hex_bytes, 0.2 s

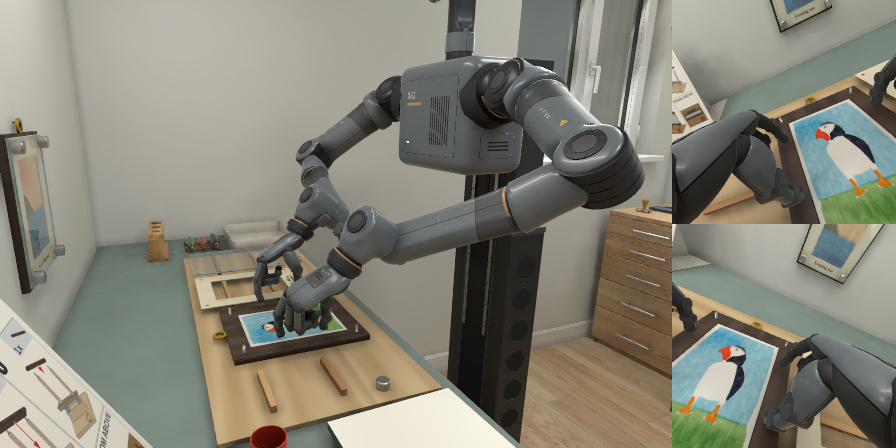R -126 375 907, 8 97 -23, -97 2 -24, 44, tips 17 5 124, 27 87 125, 6 44 75, -13 40 67. L -59 375 741, -9 97 22, 88 -2 48, 43, tips 17 -6 124, 27 -87 125, 6 -44 75, -13 -40 66. Base. Camera 425, 0 23 97, 100 0 0

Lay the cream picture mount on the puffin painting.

8008008008008008008A38008008008008008008008008008008008008068037F48008008008D3800800800800800800800800800800800800800800800
